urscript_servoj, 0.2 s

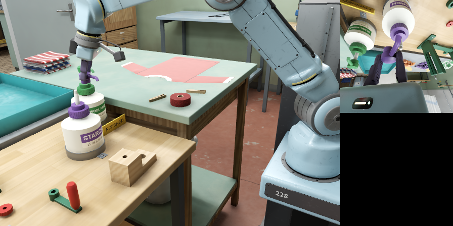R joints 52 36 -23 70 -1 71 -38, 336 -577 235, 15 -25 -96, 85 53 0, 30. Torso joints 418. Base. Camera 844 51 475, -75 -51 -43, -55 84 -4
servoj([0.9138, 0.6234, -0.3980, 1.2255, -0.0158, 1.2397, -0.6576])
rq_move(149)
set_torso([0.418])
set_base([0.000, 0.000, 0.0000])

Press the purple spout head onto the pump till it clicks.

servoj([0.9129, 0.6230, -0.3977, 1.2262, -0.0166, 1.2395, -0.6586])
rq_move(255)
